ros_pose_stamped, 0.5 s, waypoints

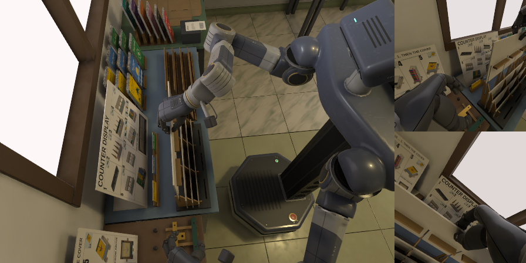R 550 -10 1098, 13 0 -99, 99 2 13, 0, tips 16 41 124, 24 54 125, 9 54 125, -9 40 59, -19 35 57. L 531 309 1001, -13 -55 -83, -93 34 -9, 57, tips 15 -11 124, 24 -82 125, 6 -83 125, -10 -40 66, -22 -39 60. Base. Camera 499 375 1750, -4 -49 -87, -99 10 -1
right_pose: {position: {x: 0.5498, y: -0.0096, z: 1.0983}, orientation: {x: 0.700, y: 0.711, z: 0.046, w: 0.045}}
right_gripper: {position: 0.0000}
right_thumb: {thumb_x: 0.0161, thumb_y: 0.0411, thumb_z: 0.1242}
right_index: {index_x: 0.0238, index_y: 0.0543, index_z: 0.1252}
right_middle: {middle_x: 0.0091, middle_y: 0.0540, middle_z: 0.1248}
right_ring: {ring_x: -0.0094, ring_y: 0.0403, ring_z: 0.0586}
right_little: {little_x: -0.0189, little_y: 0.0354, little_z: 0.0574}
left_pose: {position: {x: 0.5311, y: 0.3085, z: 1.0014}, orientation: {x: 0.536, y: -0.791, z: 0.201, w: 0.216}}
left_gripper: {position: 0.0565}
left_thumb: {thumb_x: 0.0149, thumb_y: -0.0109, thumb_z: 0.1240}
left_index: {index_x: 0.0236, index_y: -0.0824, index_z: 0.1253}
left_middle: {middle_x: 0.0060, middle_y: -0.0826, middle_z: 0.1253}
left_ring: {ring_x: -0.0098, ring_y: -0.0402, ring_z: 0.0661}
left_little: {little_x: -0.0215, little_y: -0.0392, little_z: 0.0599}
base: {forward: 0.0000, left: 0.0000, turn_left: 0.000}

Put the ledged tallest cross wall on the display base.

right_pose: {position: {x: 0.5485, y: -0.0098, z: 0.9977}, orientation: {x: 0.699, y: 0.712, z: 0.047, w: 0.044}}
right_gripper: {position: 0.0005}
right_thumb: {thumb_x: 0.0189, thumb_y: 0.0699, thumb_z: 0.1103}
right_index: {index_x: 0.0210, index_y: 0.0404, index_z: 0.1194}
right_middle: {middle_x: 0.0052, middle_y: 0.0402, middle_z: 0.1170}
right_ring: {ring_x: -0.0097, ring_y: 0.0404, ring_z: 0.0586}
right_little: {little_x: -0.0179, little_y: 0.0355, little_z: 0.0576}
left_pose: {position: {x: 0.5309, y: 0.3083, z: 1.0016}, orientation: {x: 0.536, y: -0.791, z: 0.201, w: 0.215}}
left_gripper: {position: 0.0566}
left_thumb: {thumb_x: 0.0149, thumb_y: -0.0110, thumb_z: 0.1240}
left_middle: {middle_x: 0.0058, middle_y: -0.0828, middle_z: 0.1254}
left_little: {little_x: -0.0215, little_y: -0.0392, little_z: 0.0597}
base: {forward: 0.0000, left: -0.0001, turn_left: 0.000}
